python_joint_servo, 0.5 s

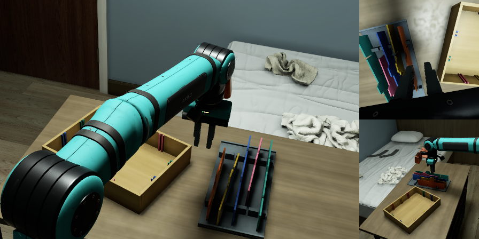R joints 29 7 91 0 82 -16, 651 -321 202, 0 1 -100, 22 97 1, 20. Camera -386 -204 1020, 81 -4 -59, 0 -100 7
arm.servo_j([0.499, 0.128, 1.590, 0.005, 1.425, -0.275])
arm.gripper.move(0.020)

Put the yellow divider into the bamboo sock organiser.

arm.servo_j([0.584, 0.244, 1.586, -0.002, 1.305, -0.281])
